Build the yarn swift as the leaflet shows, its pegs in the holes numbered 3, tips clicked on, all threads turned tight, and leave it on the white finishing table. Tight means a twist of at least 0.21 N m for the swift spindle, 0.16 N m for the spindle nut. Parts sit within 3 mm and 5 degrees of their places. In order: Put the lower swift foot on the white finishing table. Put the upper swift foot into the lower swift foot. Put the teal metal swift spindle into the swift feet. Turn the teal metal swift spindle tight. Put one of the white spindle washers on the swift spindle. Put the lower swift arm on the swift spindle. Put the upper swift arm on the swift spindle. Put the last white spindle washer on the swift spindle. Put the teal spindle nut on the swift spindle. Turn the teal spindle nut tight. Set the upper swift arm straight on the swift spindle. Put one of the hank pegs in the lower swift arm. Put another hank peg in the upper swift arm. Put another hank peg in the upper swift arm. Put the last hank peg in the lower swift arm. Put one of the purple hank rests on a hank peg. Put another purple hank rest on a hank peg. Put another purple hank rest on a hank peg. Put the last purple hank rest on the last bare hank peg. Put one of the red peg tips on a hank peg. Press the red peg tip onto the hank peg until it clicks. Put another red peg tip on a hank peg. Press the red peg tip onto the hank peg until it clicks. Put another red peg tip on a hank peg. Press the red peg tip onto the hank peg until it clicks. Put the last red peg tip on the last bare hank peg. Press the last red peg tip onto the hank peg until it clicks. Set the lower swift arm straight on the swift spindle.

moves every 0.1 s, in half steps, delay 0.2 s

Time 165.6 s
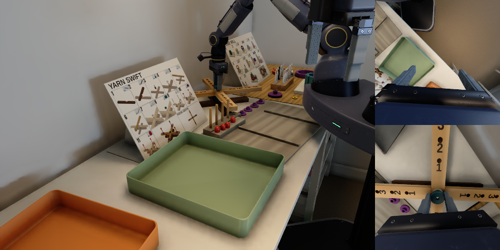C525 R529613600499600499472500596034e566498562 L559536385500600500516500401110e636469399

R502500499500492500500
R502498499500454500500
R502498499500414500500
R503498500500394500500
R502498499500390500500
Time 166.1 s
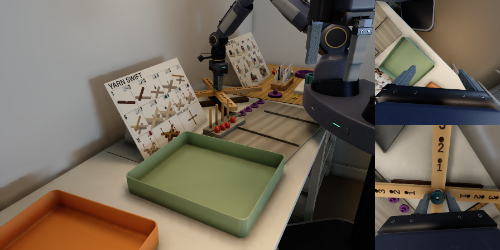C525 R529614600499600499456500590042e566498562 L559536385500600500516500401110e636469399

R502498499500388500500
R502498499498388501500
R503498500498390501500e523502533
R503498500500390500500
R503498500500388500500
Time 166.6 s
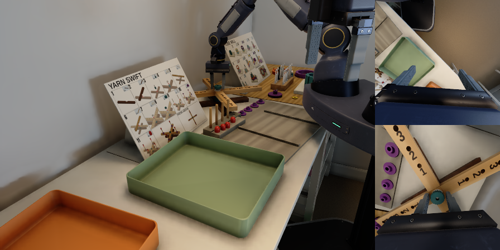C525 R529614600500600498401500512042e571497569 L559536385500600500516500401110e636469399

R502498499500388500500
R502498499498392501500
R502498499498392501500
R503498500501390502500
R503498500501390502500
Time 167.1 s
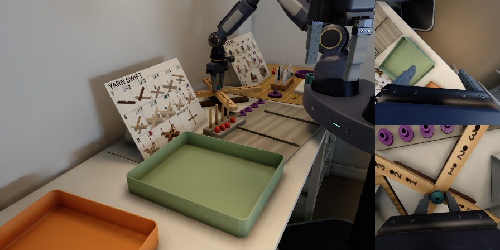C525 R529614600501600499438500422042e576498576 L559536385500600500516500401110e636469399

R502498499500390500500
R502498499500390500500
R502498499500390500500
R503498500500390500500e521512527
R503498500498390501500
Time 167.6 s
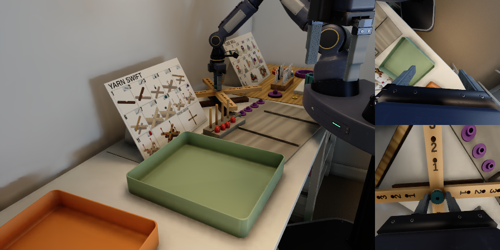C525 R529613600501600500533500406042e581500582 L559536385500600500516500401110e636469399

R503498500498390501500
R502498499501390502500
R500498497501388502500
R500498497500388500500
R502498499500388500500
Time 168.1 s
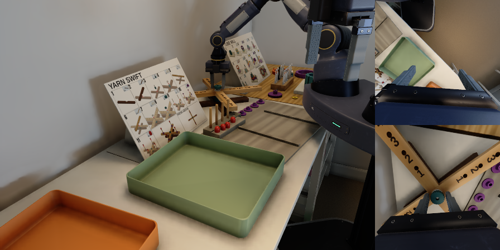C525 R529613600500600501597500477042e586502588 L559536385500600500516500401110e636469399

R502498499498392501500
R502498499498392501500
R503498500500390500500
R502498499501394502460
R502500499501434502460
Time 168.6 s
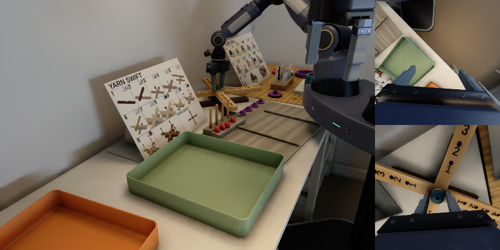C525 R529613600499600500571500571042e590506593 L559536385500600500516500401110e636469399

R502500499500474500460
hold
R502496499500502500460
hold
hold
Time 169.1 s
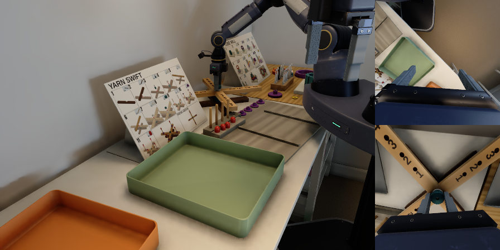C525 R529613600499600500538500593033e592508595 L559536385500600500516500401110e636469399

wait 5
R503496500500544500500e499498498
R503498500500590500500
R503498500500612500500
R503498500500610500500
R503498500500610500500
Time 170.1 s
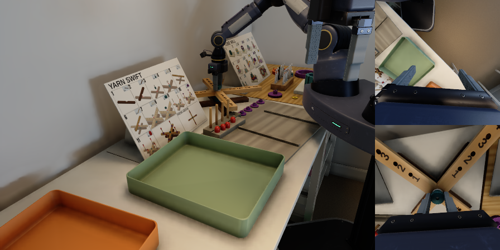C525 R529613600499600500565500576033e591507594 L559536385500600500516500401110e636469399

R503498500500612500500
R503498500500610500500
R502498499502612499500
R502498499502612499500
R503498500500612500500
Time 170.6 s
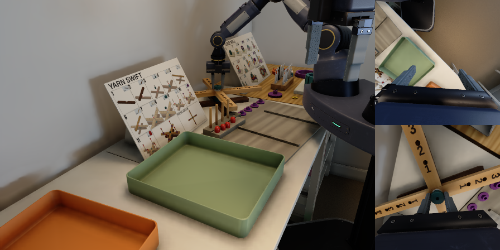C525 R529613600500600501599500487033e587503589 L559536385500600500516500401110e636469399

R503498500500610500500
R503498500500612500500e485494484
R502498499499610498500
R502498499499610498500
R502498499500608500500
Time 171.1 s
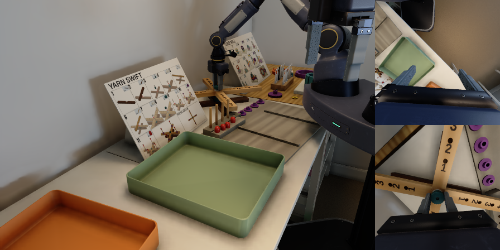C525 R529613600501600500540500409033e582500583 L559536385500600500516500401110e636469399

R502498499500612500500
R502498499499610498500
R503498500499608498500
R503498500500608500500
R503498500500610500500
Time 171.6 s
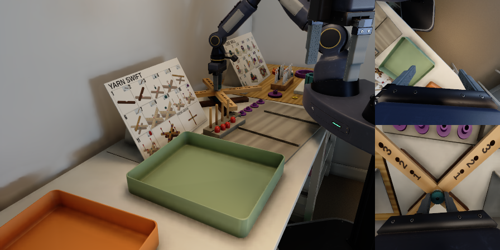C525 R529614600501600499436500423033e576498576 L559536385500600500516500401110e636469399

R503498500500612500500
R503498500500612500500
R503498500500612500500e484500479
R503498500500610500500
R503498500500610500500
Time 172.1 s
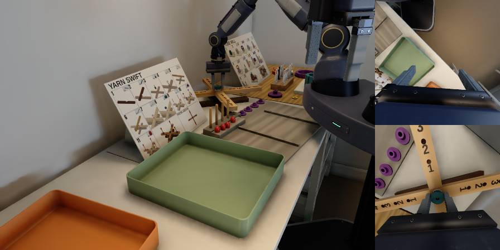C525 R529614600500600498400500503033e573497571 L559536385500600500516500401110e636469399

R502498499500612500500
R502498499499610498500
R502498499499604498510
R503498500500564500509
R503498500500526500500
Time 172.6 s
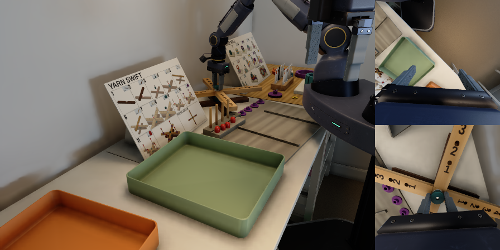C525 R529614600499600499450500586033e568497564 L559536385500600500516500401110e636469399

hold
R502498499499492498500
R502500499500454500500
R502500499500414500500
R504498499500394500500
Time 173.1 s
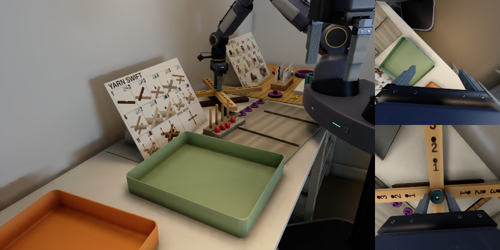C525 R529614600499600499471501596042e567498562 L559536385500600500516500401110e636469399

R502496499500390500500
R502498499500390500500
R502498499498388501500e523502533
R503498500498390501500
R503498500501392502500
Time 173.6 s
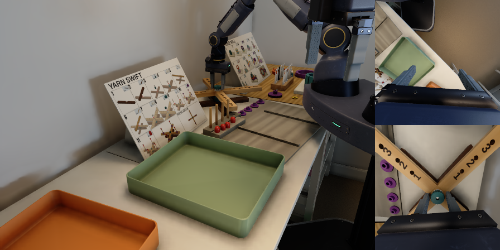C525 R529614600500600499408501540042e570497568 L559536385500600500516500401110e636469399

R502498499501388502500
R502498499500388500500
R503498500500388500500
R502498499500390500500
R502498499500392500500
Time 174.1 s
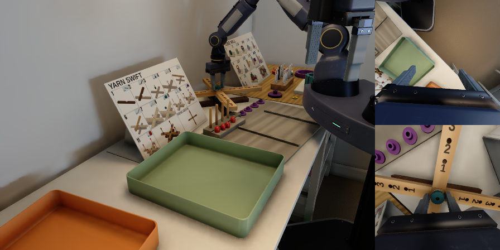C525 R529614600501600499424500435042e577498576 L559536385500600500516500401110e636469399

R503498500500388500500
R503498500498390501500
R502498499498388501500
R500498500500390500500e519510526
R502498499500390500500
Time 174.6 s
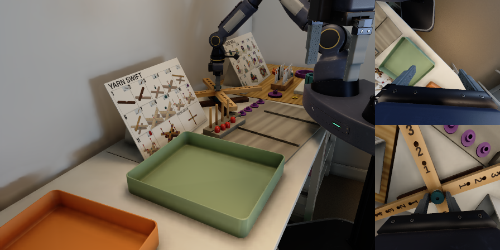C525 R529614600501600500504500400042e580499581 L559536385500600500516500401110e636469399

R502498499500392500500
R502498499501392502500
R502498499500390503500
R502498499498390501500
R502498499500390500500
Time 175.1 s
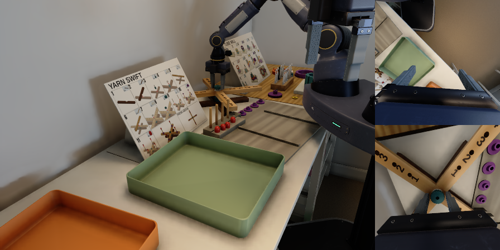C525 R529613600501600501587500450042e585502587 L559536385500600500516500401110e636469399

R502498499500390500500
R502498499500390500500
R502498499500390500500
R502498499500390503500e520520523
R502498499500396503460
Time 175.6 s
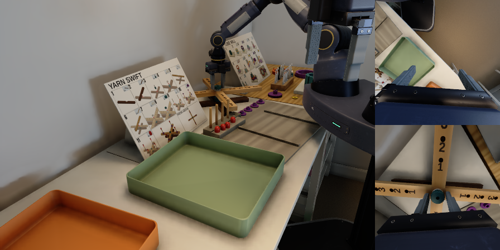C525 R529613600500600501588500547042e589505592 L559536385500600500516500401110e636469399

R504498499500434500460
R502498499500474500460
R502498499500496500462
hold
hold
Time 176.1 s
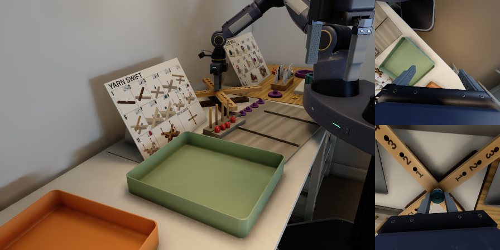C525 R529613600499600500538500592033e592508595 L559536385500600500516500401110e636470399

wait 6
R500500500
hold
hold
hold
R502502499500544500500
R502504499500588500500
R502504499500610500500
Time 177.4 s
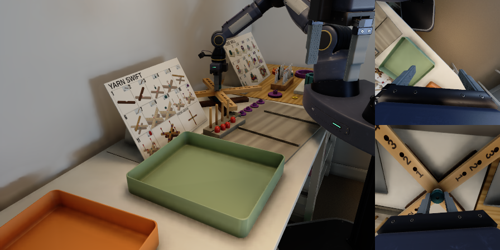C525 R529613600499600500541500591033e592508595 L559536385500600500516500401110e636470399

R502504499500612500500
R502504499500614500500
R502504499500612500500e484492485
R503504500500610500500
R503504500500612500500
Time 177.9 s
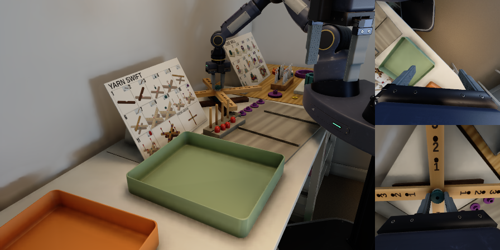C525 R529613600500600501600500507033e588504590 L559536385500600500516500401110e635470399

R503504500500614500500
R503504500500614500500
R503504500499614498500
R503504500499612498500
R503504500500614500500
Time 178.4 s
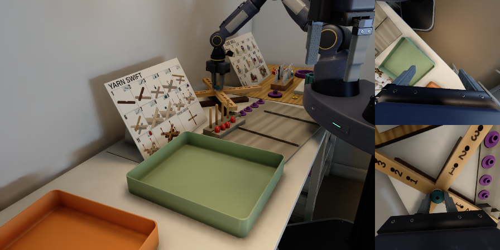C525 R529613600500600501567500426033e584501585 L559536385500600500516500401110e635469399

R502504499499612498500
R503504498499614498500
R503504498500610500500
R503504498499610498500e485498484
R503504498499612498500
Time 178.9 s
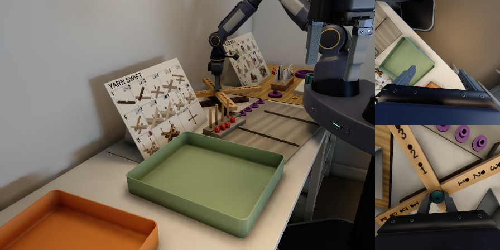C525 R529613600501600500472500404033e579499579 L559536385500600500516500401110e636469399

R503504498499612498500
R503504498500612500500
R503504498500612500500
R502504499499614498500
R502504499499614498500
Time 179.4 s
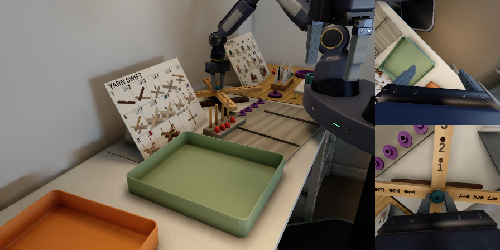C525 R529613600500600499404500471033e575498574 L559536385500600500516500401110e636469399

R502504499500610500500
R502504499500612500500
R502504499500612500500
R502504499500610500500
R502504499500606500510e479506476
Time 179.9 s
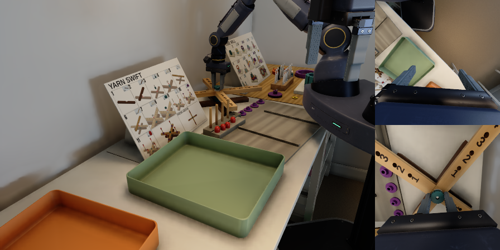C525 R529613600499600499425500566033e570497567 L559536385500600500516500401110e636469399

R502504499500568500500
hold
hold
R503500500500494500500
R502498499500456500500
